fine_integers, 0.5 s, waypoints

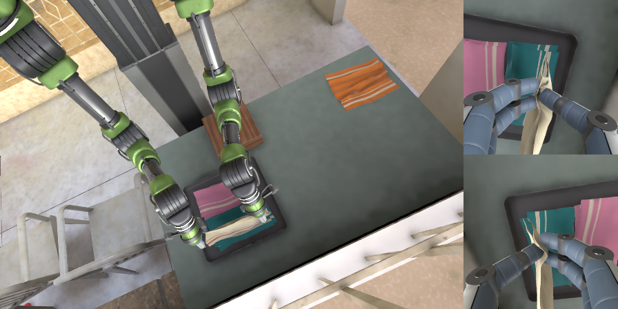R 603 -87 175, 0 0 -100, -100 7 0, 0, tips 0 -5 141, 12 7 144, -12 7 145. L 614 119 175, 0 0 -100, 100 6 0, 0, tips 0 7 141, 12 -10 144, -12 -10 145. Base. Camera 813 139 1081, -43 -2 -90, 39 90 -20
60331,-8689,17451,21390,-22954,12,0,0,-519,14118,1151,745,14432,-1152,720,14459,61361,11928,17478,-21464,-22861,6,0,0,666,14135,1152,-1014,14409,-1151,-1013,14458,0,0,0

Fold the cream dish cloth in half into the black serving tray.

61188,-8623,17237,21558,-23131,372,0,0,530,13575,1152,-247,13993,-1151,-413,13929,62118,11990,17263,-21629,-23034,-353,0,0,-533,13531,1152,-90,14034,-1152,136,14010,1,0,0
